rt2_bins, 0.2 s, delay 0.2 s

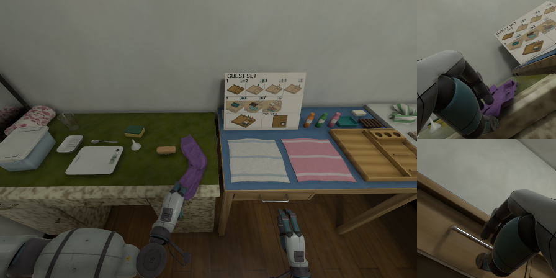R 469 -311 659, 97 1 -23, 23 -1 97, 26, tips 22 34 153, 30 81 155, 6 81 155. L 529 106 747, 74 -12 -66, -66 11 -75, 20, tips 21 -32 154, 29 -72 155, 6 -72 154. Base. Head 0 46. Camera 216 0 1396, 70 0 -72, 0 -100 0

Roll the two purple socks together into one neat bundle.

0 128 128 128 128 128 128 200 128 128 128 128 128 128 128 128 128 127 128 126 129 138 128 228 128 128 128 128 131 128 128 130 128 128 128 128 128 128
